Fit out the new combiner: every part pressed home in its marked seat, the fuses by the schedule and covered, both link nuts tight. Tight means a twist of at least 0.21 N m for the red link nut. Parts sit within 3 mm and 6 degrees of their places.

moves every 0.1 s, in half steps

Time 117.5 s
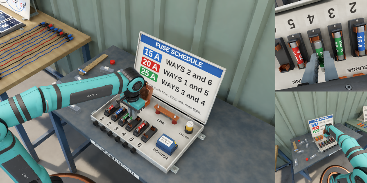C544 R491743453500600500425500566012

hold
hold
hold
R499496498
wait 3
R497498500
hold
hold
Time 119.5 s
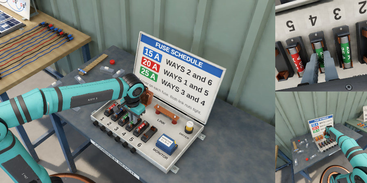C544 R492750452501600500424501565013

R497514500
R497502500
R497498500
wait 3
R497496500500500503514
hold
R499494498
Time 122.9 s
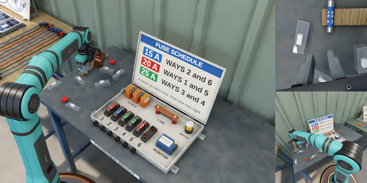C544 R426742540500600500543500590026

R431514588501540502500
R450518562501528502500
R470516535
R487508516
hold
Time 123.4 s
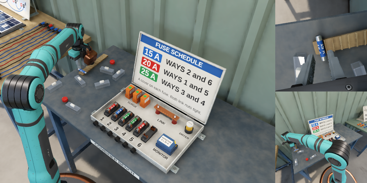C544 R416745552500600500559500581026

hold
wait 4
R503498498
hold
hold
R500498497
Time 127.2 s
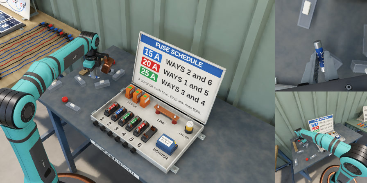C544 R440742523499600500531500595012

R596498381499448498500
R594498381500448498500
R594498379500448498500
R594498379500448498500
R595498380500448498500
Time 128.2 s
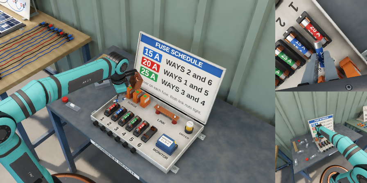C544 R476742478500600500463499593012

R596498381498448499500
R595498379498450499500
R595498379498452499500
R593498379498456499500
R593500382498462499500
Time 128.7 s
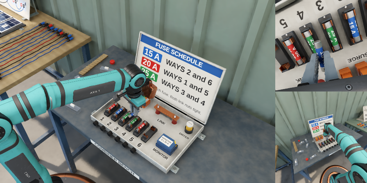C544 R495742456499600500435499576012

R590502387498470499500
R579508401499478499500
R563512421499486499500
R540514446
R521508470
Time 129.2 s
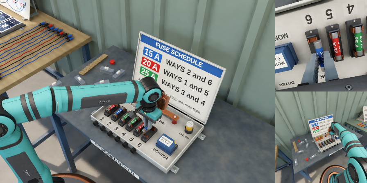C544 R509743438499600500425500566012

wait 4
R499498498
hold
hold
R497498500
hold
hold
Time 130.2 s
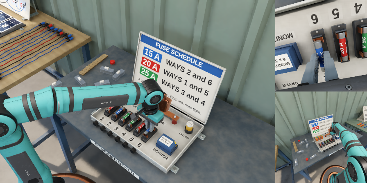C544 R510744437500600499425500566012

R494508500
R494518500
R494524500
R496526498
R496526498
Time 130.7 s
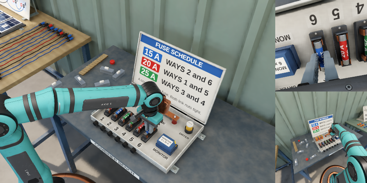C544 R510748437500600499425500566012

R497528497
R497530500
R497534500
R497530500
R497528500
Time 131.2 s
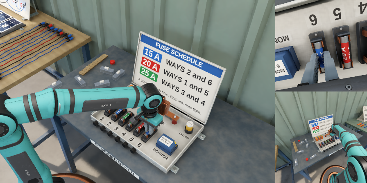C544 R510750437501600500424501565013

R497516500
R497502500
R497500500
R497498500
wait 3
R497498500501500502512
R497496500
R497494500
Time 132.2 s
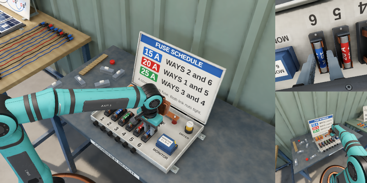C544 R510750437500600500424500565024

R496490498
R496474501
R491456505
R474444528
R452444552
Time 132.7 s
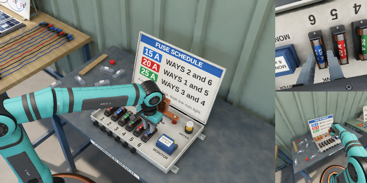C544 R509745438500600500424500565024

R431456579
R417470596
R409484606
R406492611
R404496612500498500500
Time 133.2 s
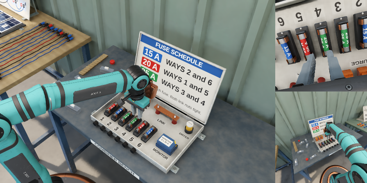C544 R494740455500600500424500565024

R404498612
R405498614
R406498615501498502500
R410498619
R415498622501496502500
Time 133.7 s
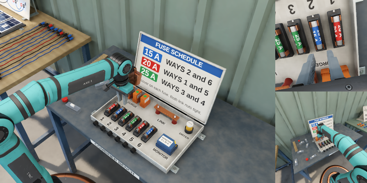C544 R477739477500600499424501564024

R424498627
R432500630
R443500635503498500500
R454500639503498500500
R472500642
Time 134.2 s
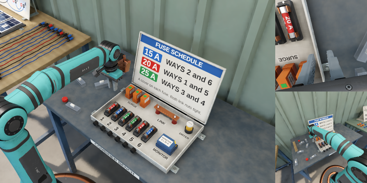C544 R464739502500600499422501563024

R489500645501498502500
R508500646
R522500645
R530502637
R530504627
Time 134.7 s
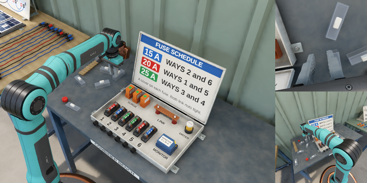C544 R466739530500600499422500562024

R526510602
R519514575
R511512542
hold
hold
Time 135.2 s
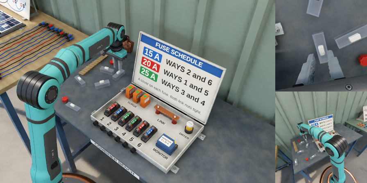C544 R469742544500600499422500562024

hold
hold
R500512500
R500526500500498500500
R499540498
R499544498
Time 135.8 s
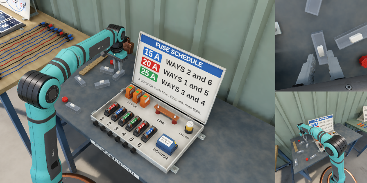C544 R469745545500600500421500562024

R498540497
R499532498
R499520498
hold
hold
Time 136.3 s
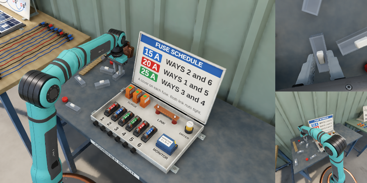C544 R469751544500600499421500562024

hold
hold
R499498498502500499476
hold
hold
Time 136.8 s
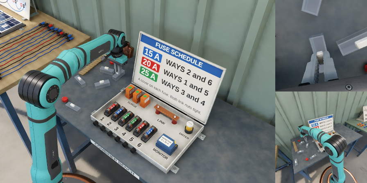C544 R469752544500600500421500562011

R499498498500500500500
R499486498
R499464498
R494438487
R490414467
R482412435
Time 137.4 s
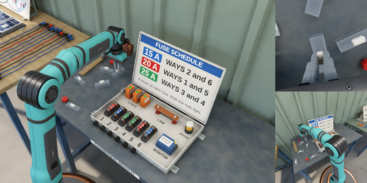C544 R469745543500600500421500562011

R475430403500502500500
R472458374
R477478358
R489490351500504500500
R500496349
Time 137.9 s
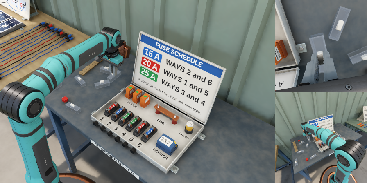C544 R465736521500600500422500563011

R511498348
R517498347499504498500
R522498347
R527498348
R529500351497502500500
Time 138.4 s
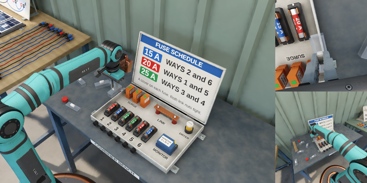C544 R468736492500600501424500564011

R528502356498502501500
R524506374
R519512402
R514512433
R507510462499500498500
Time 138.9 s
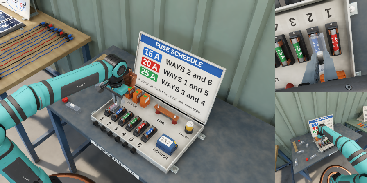C544 R473738470499600500424499565011

hold
hold
hold
hold
R499508498
R500518500
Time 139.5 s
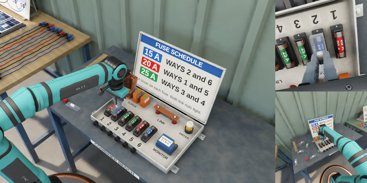C544 R473739468500600500424500565011

R500526500
R500528500
R499528498
R499526498
R499528498
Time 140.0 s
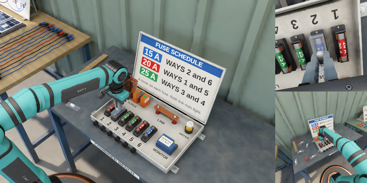C544 R473744468500600500424500565011

R499528498
R499530498
R499536498
R499538498
R499536498
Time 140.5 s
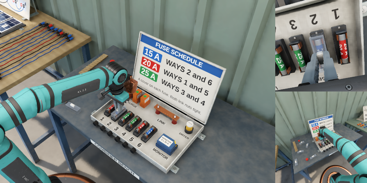C544 R473746468500600500424500565011

R499520498
R499506498
R499502498
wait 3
R497500497500500500513
R497498497
hold
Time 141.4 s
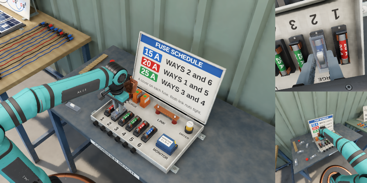C544 R473746468500600500424500565024

R499492498
R499474498
R494458502
R475452514
R450458527
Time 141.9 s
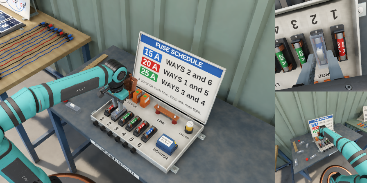C544 R473741468500600500424500565024

R416470546
R389480561
R371490571500502500500
R364496575
R361498578
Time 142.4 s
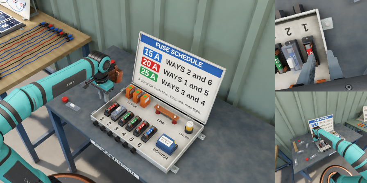C544 R453738480501600499425501566024

R361498578501502502500
R362498579
R360498577501502502500
R361498578501504501500
R359498579
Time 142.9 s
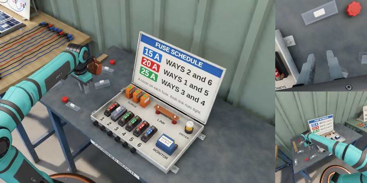C544 R427737495501600500425501567024

R360500580
R360500578500502503500
R360500578
R361500579
R364504576501502501500
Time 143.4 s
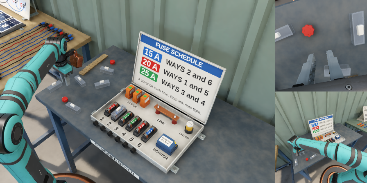C544 R401738510501600499426501568024

R372510571
R397520557
R426526541
R457522524
hold
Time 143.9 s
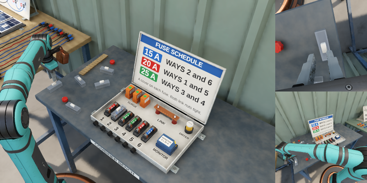C544 R382741521501600500427501568024

hold
R499500499
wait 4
R503498497
hold
hold
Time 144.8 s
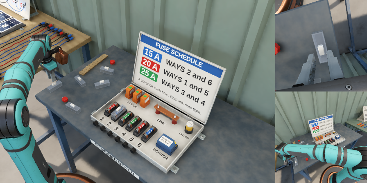C544 R381742521500600500427500568024

hold
hold
R501512499
R500526500500498500500
R500540500
R500544500
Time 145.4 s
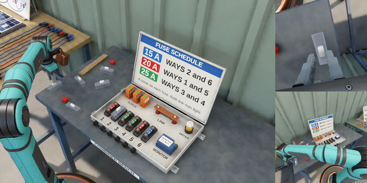C544 R381745521500600500426500568024

R500540497
R500532497
R500520497
hold
hold
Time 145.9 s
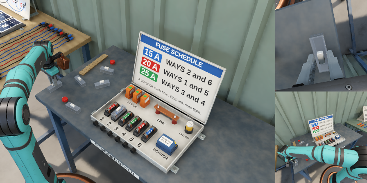C544 R381751521500600500426500568024

hold
hold
R500498497500500500476
hold
hold
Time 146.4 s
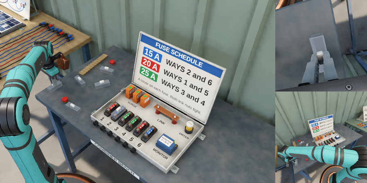C544 R381752521500600500426500567011

hold
R503486497
R503464497
R516436491
R536414478
R567414460
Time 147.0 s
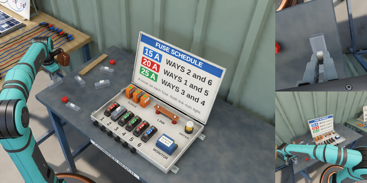C544 R384743520500600500426500568011

R597432443500498500500
R619456432
R632478425500498500500
R637490422
R639496421
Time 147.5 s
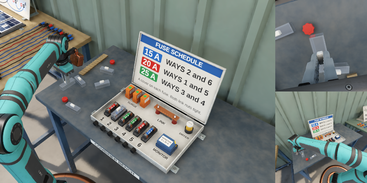C544 R407736507499600500426499567011

R639500421
R639500421500498497500
R639500421
R639500421
R639498422499498499500
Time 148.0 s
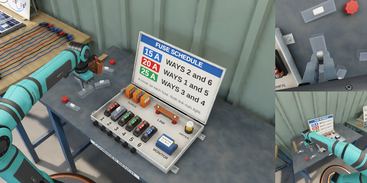C544 R433736493499600500425499566011

R641498421
R639500422499498499500
R635504424
R616508433
R592514447
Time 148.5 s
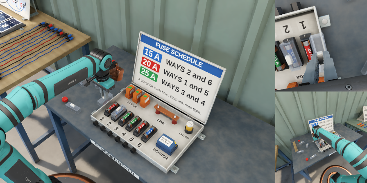C544 R458736479499600500425499566011

R562516465
R535512480
hold
hold
hold
hold
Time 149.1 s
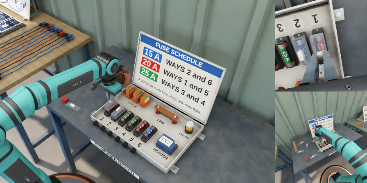C544 R465738476500600500424500566011

hold
hold
R496498498
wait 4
R499508498
R499518498
R499526498
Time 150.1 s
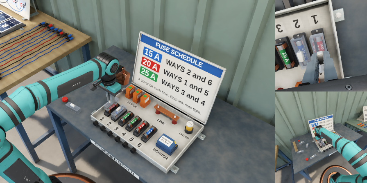C544 R464740476500600500424500566011

R499528498
R499526498
R499526498
R499526498500498500500
R499528498
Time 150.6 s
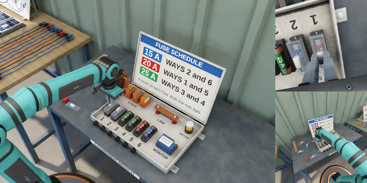C544 R464745476500600500424500565011

R499530498
R499534498
R499536498
R499534498
R499518498
R499504498
R499500498
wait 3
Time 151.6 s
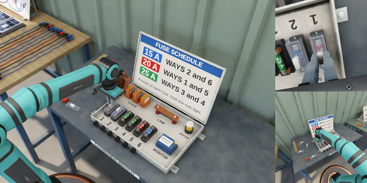C544 R464746476500600500424500565011

R497498497500500500513
hold
R499496498
R499490498
R498476501
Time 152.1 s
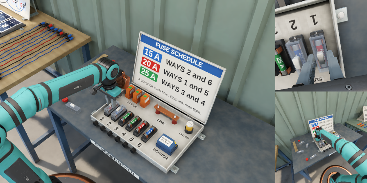C544 R464745476500600500424500565024

R495464507
R488456529500504500500
R479458555500512500500
R470468587500522500500
R461480610500530500500
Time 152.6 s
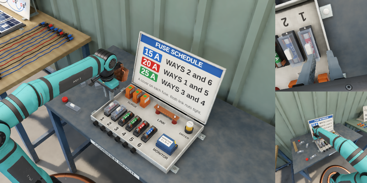C544 R461738484500600500429500570024

R456490625500538500500
R452494629500544500500
R452498631502546501500
R452500630502546501500
R454506624502542501500
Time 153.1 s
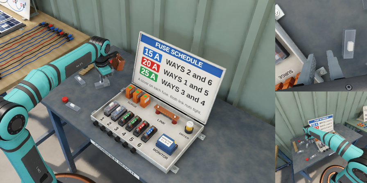C544 R453738509500600499451501587024

R457510614502536501500
R466520591502526501500
R476524562502516501500
R486518533
hold
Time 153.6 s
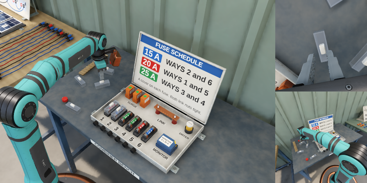C544 R447742524500600500465500594024

hold
R500500500
hold
hold
hold
R498512499
